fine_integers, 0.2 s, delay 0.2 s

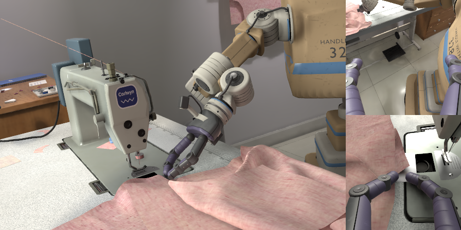R 608 -504 14, 54 -63 -56, -82 -56 -16, 10, tips 0 -16 146, 0 11 145. L 278 80 248, 4 -87 -50, -100 -7 4, 126, tips 0 75 146, 0 -74 147. Camera 1384 -316 344, -94 -20 -26, -17 97 -15
60808,-50385,1386,21875,-12785,12691,1005,0,-1555,14576,0,1110,14470,27777,8046,24756,16540,-15024,9157,12610,0,7458,14600,0,-7410,14652

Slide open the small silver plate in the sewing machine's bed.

62549,-48830,486,22076,-12788,12569,2398,0,-1573,14581,0,2410,14982,27783,8060,24782,16542,-15035,9156,12610,0,7458,14600,0,-7410,14652
